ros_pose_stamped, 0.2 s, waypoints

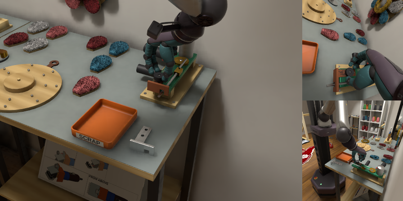R 601 -79 78, 0 0 -100, 29 96 0, 29, tips 15 24 124, 24 68 125, 6 69 125, -10 41 62, -22 40 56. Base. Camera 24 -483 519, 64 48 -60, 62 -79 4
pose: {position: {x: 0.6005, y: -0.0790, z: 0.0784}, orientation: {x: -0.147, y: -0.989, z: 0.000, w: 0.001}}
gripper: {position: 0.0293}
thumb: {thumb_x: 0.0149, thumb_y: 0.0243, thumb_z: 0.1240}
index: {index_x: 0.0242, index_y: 0.0683, index_z: 0.1249}
middle: {middle_x: 0.0061, middle_y: 0.0689, middle_z: 0.1249}
ring: {ring_x: -0.0099, ring_y: 0.0407, ring_z: 0.0624}
little: {little_x: -0.0216, little_y: 0.0398, little_z: 0.0558}
base: {forward: 0.0000, left: 0.0000, turn_left: 0.000}

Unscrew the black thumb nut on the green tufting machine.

pose: {position: {x: 0.5994, y: -0.0792, z: 0.0798}, orientation: {x: -0.430, y: -0.903, z: 0.000, w: 0.001}}
gripper: {position: 0.0297}
thumb: {thumb_x: 0.0142, thumb_y: 0.0242, thumb_z: 0.1240}
index: {index_x: 0.0232, index_y: 0.0693, index_z: 0.1249}
ring: {ring_x: -0.0100, ring_y: 0.0405, ring_z: 0.0636}
little: {little_x: -0.0218, little_y: 0.0402, little_z: 0.0573}
base: {forward: 0.0000, left: 0.0001, turn_left: 0.000}
